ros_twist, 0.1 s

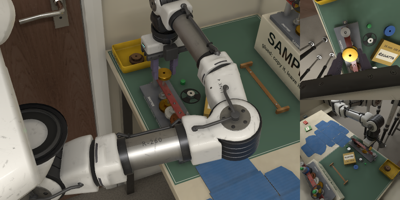R 613 262 115, 1 -1 -100, 100 -2 1, 39. Base. Camera 246 -487 908, 27 62 -74, 92 -39 1

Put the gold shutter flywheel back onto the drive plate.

twist: {linear: {x: 0.001, y: -0.001, z: -0.033}, angular: {x: 0.00, y: 0.00, z: 0.00}}
gripper: {position: 0.029}
cmd_vel: {linear: {x: 0.000, y: 0.000}, angular: {z: 0.00}}
